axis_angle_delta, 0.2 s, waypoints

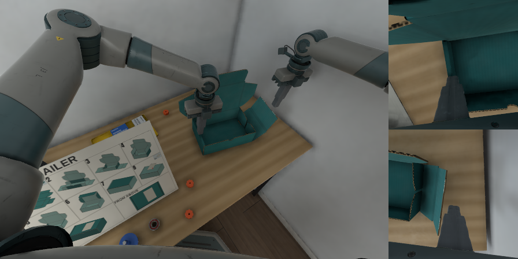R 699 -298 945, -3 6 -100, 39 -92 -6, 0. L 566 19 889, -2 6 -100, 39 -92 -6, 0. Base. Head 5 53. Camera 128 4 1483, 60 5 -80, 9 -100 0

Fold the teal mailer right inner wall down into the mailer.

right position: 0.1 0.0 -0.1; rotation: -0.90 -0.40 -0.20 0.3; gripper: 0.0
left position: 0.0 0.1 -1.2; rotation: -0.88 -0.47 0.04 0.2
base: 0.0 0.0 0.0
